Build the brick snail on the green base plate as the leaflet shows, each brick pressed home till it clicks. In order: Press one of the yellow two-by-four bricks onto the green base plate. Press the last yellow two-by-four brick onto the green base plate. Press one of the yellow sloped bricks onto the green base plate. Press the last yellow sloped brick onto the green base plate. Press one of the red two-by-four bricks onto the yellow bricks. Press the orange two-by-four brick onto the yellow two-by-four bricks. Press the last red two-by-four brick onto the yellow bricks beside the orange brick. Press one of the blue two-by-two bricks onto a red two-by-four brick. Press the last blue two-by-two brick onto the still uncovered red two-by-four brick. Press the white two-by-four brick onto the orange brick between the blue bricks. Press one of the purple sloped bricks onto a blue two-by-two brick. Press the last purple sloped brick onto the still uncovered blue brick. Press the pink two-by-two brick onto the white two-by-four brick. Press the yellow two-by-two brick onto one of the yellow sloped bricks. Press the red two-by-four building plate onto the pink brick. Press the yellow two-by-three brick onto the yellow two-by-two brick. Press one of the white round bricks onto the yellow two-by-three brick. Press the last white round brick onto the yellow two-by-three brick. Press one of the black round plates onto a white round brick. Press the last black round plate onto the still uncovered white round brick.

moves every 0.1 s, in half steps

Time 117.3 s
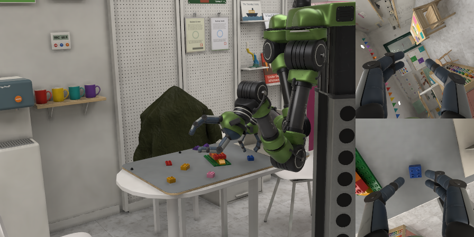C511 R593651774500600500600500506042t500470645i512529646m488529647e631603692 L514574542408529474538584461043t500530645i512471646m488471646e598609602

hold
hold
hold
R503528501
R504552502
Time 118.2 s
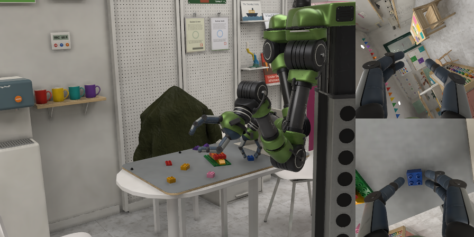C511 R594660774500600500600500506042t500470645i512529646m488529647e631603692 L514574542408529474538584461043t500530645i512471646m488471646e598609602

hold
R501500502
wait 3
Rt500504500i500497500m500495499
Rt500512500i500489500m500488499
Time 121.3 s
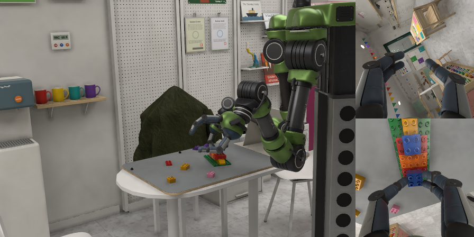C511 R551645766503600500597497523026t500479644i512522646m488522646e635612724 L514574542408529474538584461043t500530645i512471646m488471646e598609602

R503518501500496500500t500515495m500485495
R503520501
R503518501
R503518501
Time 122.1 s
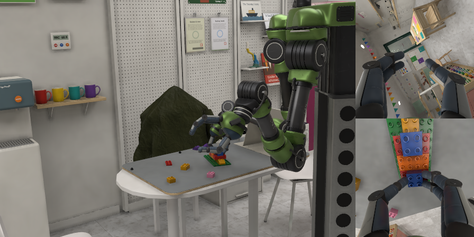C511 R551650766503600501597497524026t500479644i512522646m488521646e636611723 L514574542408529474538584461043t500530645i512471646m488471646e598609602

R504518500
R503508501t500516494i500487496m500487496
R503498501
R503498501
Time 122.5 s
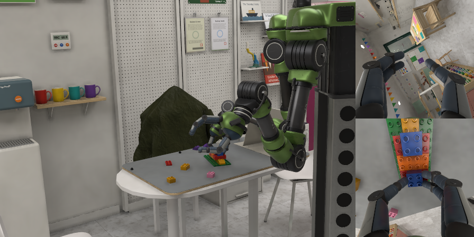C511 R551649766504600500597496524026t500479644i512522646m488521646e636612723 L514574542408529474538584461043t500530645i512471646m488471646e598609602

R503498501
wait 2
Rt500512496i500490497m500489497
Rt500504499i500497499m500496499
R501500502t500499500i500501500m500501500
Rt500498500i500502500m500502500
Rt500497500i500503500m500503500
Rt500497500i500503500m500503500
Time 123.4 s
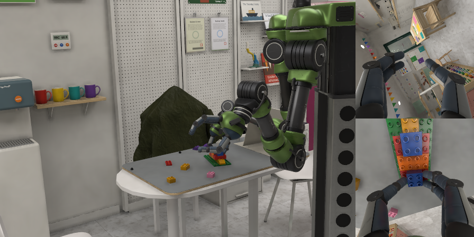C511 R551649766504600500597496524032t500476644i512525646m488524646e636612723 L514574542408529474538584461043t500530645i512471646m488471646e598609602

hold
R501498502t500497500i500502500m500503500
Rt500497501i500502500
Rm500502500
Rt500498501
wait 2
R502478511500494500500t500491500i500509500m500509500
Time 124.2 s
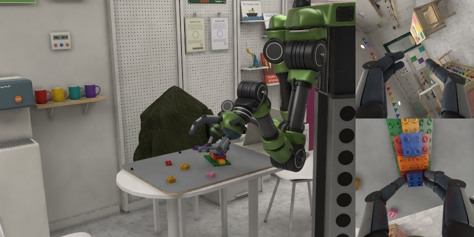C511 R551649766504600500597496524040t500471645i512528646m488528646e635612723 L514574542408529474538584461043t500530645i512471646m488471646e598609602

R505458523500486500500t500483500i500517500m500517500
R506448541498462501500t500484500i500516500m500516500
R507450554498438501500i500511500m500511500
R508460568498422501500
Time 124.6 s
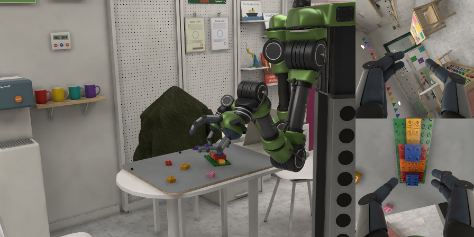C511 R551642771504600501591496541072t500455646i512543646m488544647e629613726 L514574542408529474538584461043t500530645i512471646m488471646e598609602

R510468574502416503500
R513476579513422518500
R515480582524434532500
R517484583538442540500
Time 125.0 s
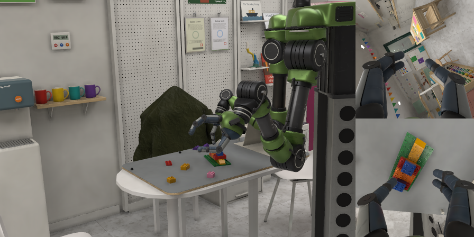C511 R553638784494600506565499576074t500454645i512545646m488545647e621613733 L514574543408529474538584461043t500530645i512471646m488471646e598609602

R516488584547446539500
R514492578555446530500
R512494574561444519500
R510496567565442507500
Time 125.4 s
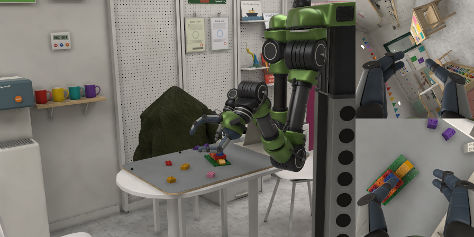C511 R554636798470591528540485590074t500454645i512545646m488545647e623613731 L514574542408529474538584461043t500530645i512471646m488471646e598609602

R510498559566442497500
R509498553564440487500
R508498549562440479500
R506500545558438472500
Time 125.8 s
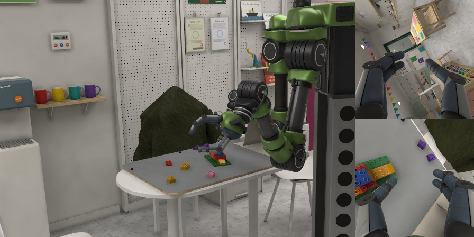C511 R555636807461579548508451587074t500454645i512545646m488545647e624613729 L514574542408529474538584461043t500530645i512471646m488471646e598609602

R506500541555438467500
R505500539551436460500
R505498539547436458500
R505498539542436454500
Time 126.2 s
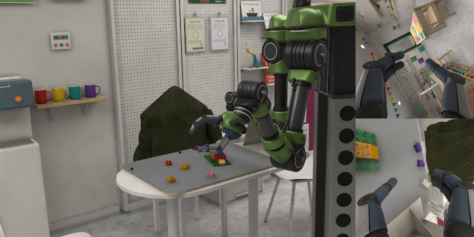C511 R556636814457571555468431565074t500454645i512545646m488545647e623613730 L514574542408529474538584461043t500530645i512471646m488471646e598609602

R506500541537436449500
R506500541531436446500
R505500544524436443500
R506500545518436440500
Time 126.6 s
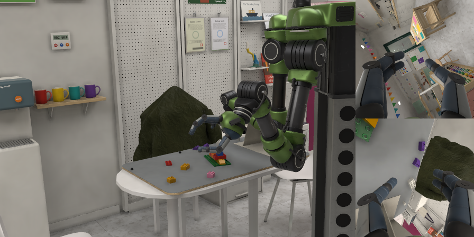C511 R557636821458573553430436532074t500454645i512545646m488545647e620613735 L514574542408529474538584461043t500530645i512471646m488471646e598609602

R504498549511438437500
R504500553501440436500
R506500560492442437500
R505502567483442438500
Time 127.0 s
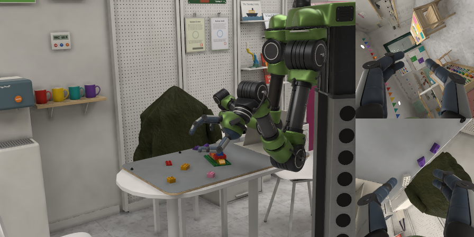C511 R557636830469585542406465501074t500454645i512545646m488545647e611612745 L514574542408529474538584461043t500530645i512471646m488471646e598609602

R507504573473444439500
R505506579461448444500
R507508585454452451500
R507512585456448461500
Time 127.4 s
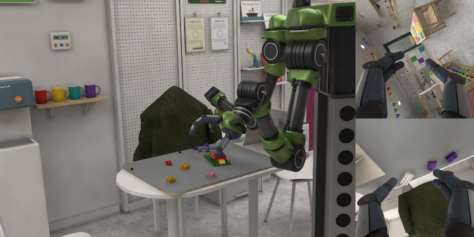C511 R558638842489598518403494475074t500454645i512545646m488545647e599606762 L514574543408529474538584461043t500530645i512471646m488471646e598609602

R509516581465440472500
R512522577478430483500
R510528571490420492500
R510538562499414498500
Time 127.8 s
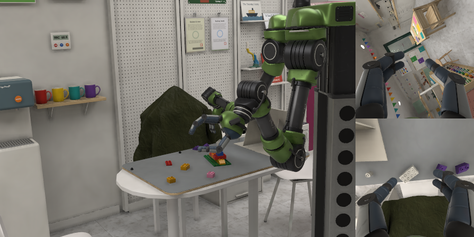C511 R560642854500600499419499442074t500454645i512545646m488545647e594599774 L514574543408529474538584461043t500530645i512471646m488471646e598609602

R507546554503412501500
R505552539503420501500
R503548524504432502500
R502534511504454502500
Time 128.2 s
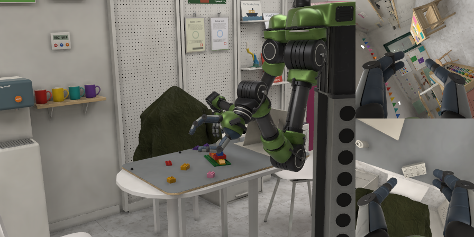C511 R561649862501600499453499412074t500454645i512545646m488545647e597600774 L514574543408529474538584461043t500530645i512471646m488471646e598609602

R501518502
hold
hold
hold
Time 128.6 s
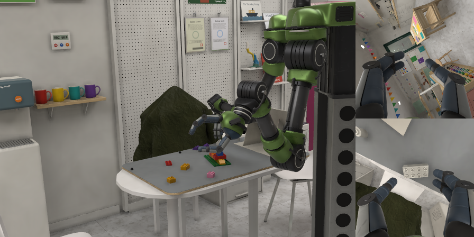C511 R561652863500600500463500407074t500454645i512545646m488545647e598601772 L514574543408529474538584461043t500530645i512471646m488471646e598609602

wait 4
R501498497
hold
hold
R502498499
hold
hold
R505510497500502500500
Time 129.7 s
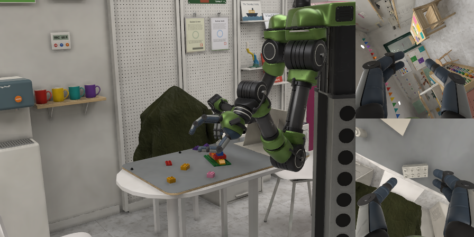C511 R561652862500600500463500407074t500454645i512545646m488545647e598602772 L514574543408529474538584461043t500530645i512471646m488471646e598609602

R506522494499504498500
R506534494499506498500
R504540495
R503536498
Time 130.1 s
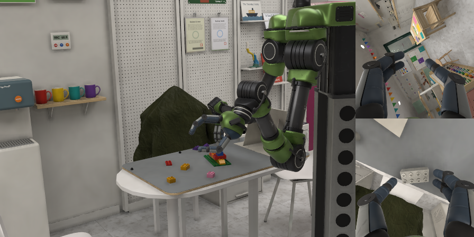C511 R561658862501600500460500408074t500454645i512545646m488545647e598602771 L514574543408529474538584461043t500530645i512471646m488471646e598609602

R502530499
R502518499
hold
hold
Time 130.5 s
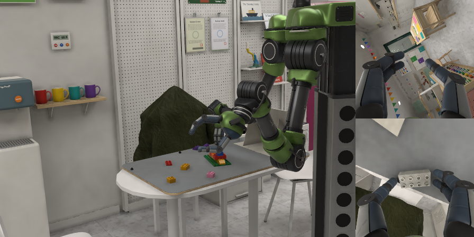C511 R561661862500600500460500408074t500454645i512545646m488545647e598602771 L514574543408529474538584461043t500530645i512471646m488471646e598609602

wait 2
Rt500508500i500491500m500492500
Rt500512500i500488500m500488500
Rt500512500i500488500m500488500
Rt500503500i500498500m500498500
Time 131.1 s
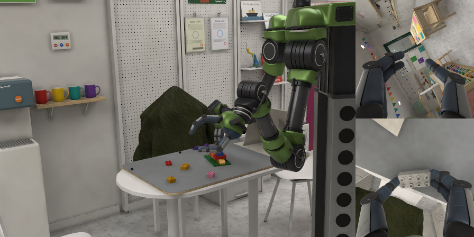C511 R561661862500600500460500408060t500461646i512538647m488538647e598602771 L514574543408529474538584461043t500530645i512471646m488471646e598609602

Rt500510498i500493499m500494499
Rt500518496i500487498m500488498
Rt500521495i500484497m500484497
Rt500522495i500481497m500482497
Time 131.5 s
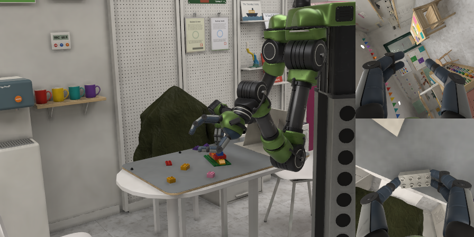C511 R561661862501600500460500408058t500463645i512538647m488538647e598602771 L514574543408529474538584461043t500530645i512471646m488471646e598609602

R502484499500502500500m500481497
R501460495500508500500
R501440490500526500500
R499428482500550500500
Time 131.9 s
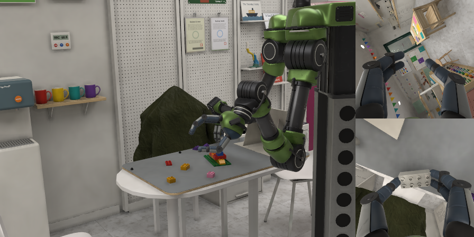C511 R562655861500600500453500412058t500463645i512538647m488538647e598602771 L514574543408529474538584461043t500530645i512471646m488471646e598609602

R498428473500572500500
R496432463500586500500
R495438454500590500500
R493442446500592500500
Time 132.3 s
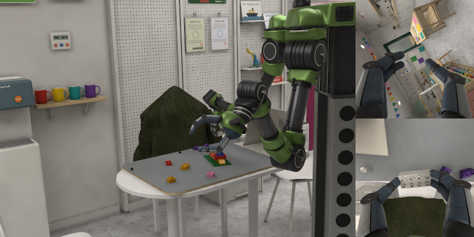C511 R560644855500600500418500442058t500463645i512538647m488538647e595600773 L514574543408529474538584461043t500530645i512471646m488471646e598609602

R494450436510582508500
R494458429530566522500
R496466420544552534500
R499472417549546543500
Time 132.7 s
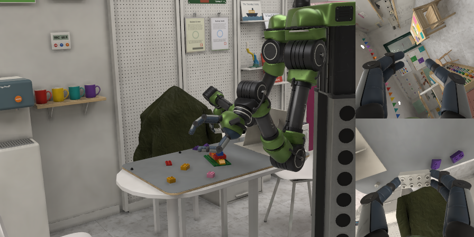C511 R559637844490598519403494476058t500463645i512538647m488538647e597604766 L514574543408529474538584461043t500530645i512471646m488471646e598609602

R497476418544548550500
R498484424535552558500
R496488432524556563500
R498492438514558566500
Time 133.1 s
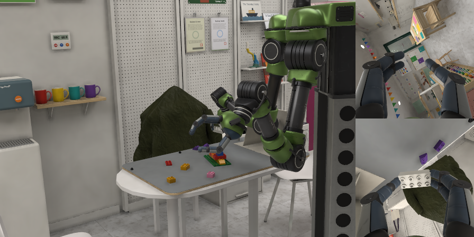C511 R557635832469585544406465501058t500463645i512538647m488538647e609611748 L514574542408529474538584461043t500530645i512471646m488471646e598609602

R496494444504560565500
R498496450497560565500
R498498454487562564500
R499498456479564562500
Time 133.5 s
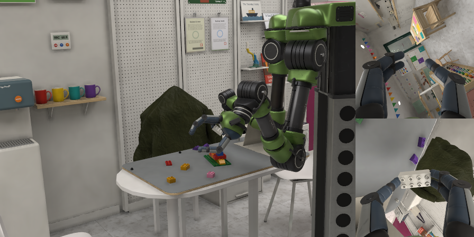C511 R556634824458572555430435531058t500463645i512538647m488538647e618613737 L514574542408529474538584461043t500530645i512471646m488471646e598609602

R498498459471564557500
R498498462465564554500
R497500464461562552500
R497500464456562548500
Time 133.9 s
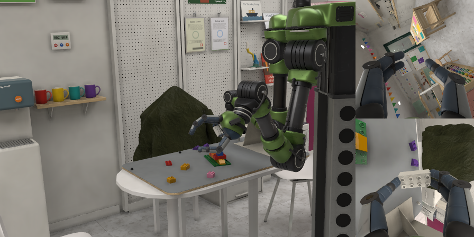C511 R556633818457570558469429563058t500463645i512538647m488538647e622613732 L514574543408529474538584461043t500530645i512471646m488471646e598609602

R497500464451562543500
R496498463445562540500
R497498460442560535500
R495498456438558528500
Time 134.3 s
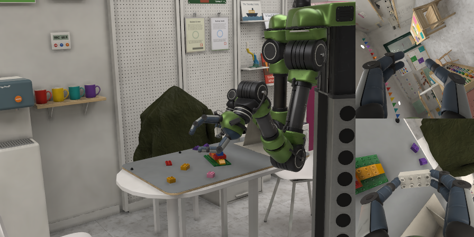C511 R555633811460577550510449586058t500463645i512538647m488538647e622613731 L514574542408529474538584461043t500530645i512471646m488471646e598609602

R495498454435558520500
R492500449431556514500
R491500442432556504500
R490500433433554494500
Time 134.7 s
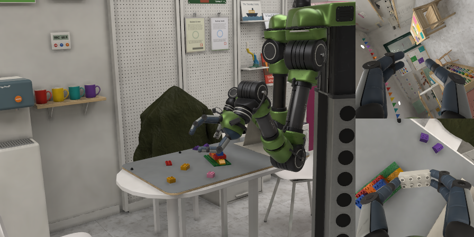C511 R553634802468590530542484590058t500463645i512538647m488538647e621613733 L514574543408529474538584461043t500530645i512471646m488471646e598609602

R488502426436552480500
R486506419444552469500
R485508418452554463500
R485510418464558463500
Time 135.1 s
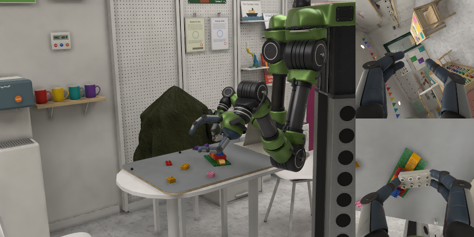C511 R551635789490599508566501575058t500463645i512538647m488538647e619613736 L514574543408529474538584461043t500530645i512471646m488471646e598609602

R487514421473566472500
R489520425485576483500
R493528434492580495500
R496532451497574499500
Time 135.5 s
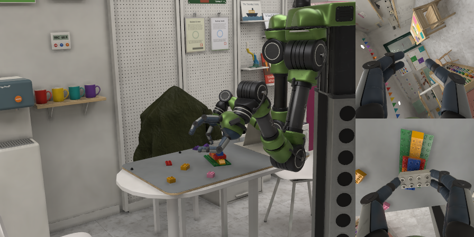C511 R550639777501600500591499542058t500463645i512538647m488538647e623613731 L514574542408529474538584461043t500530645i512471646m488471646e598609602

R499528468499556503500
R500518484501534502500
hold
hold
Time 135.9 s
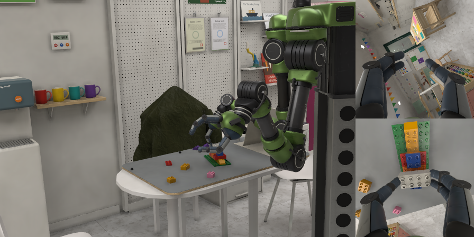C511 R549642774501600500597499523058t500463645i512538647m488538647e629613726 L514574542408529474538584461043t500530645i512471646m488471646e598609602

hold
R503500501
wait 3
R502502503
hold
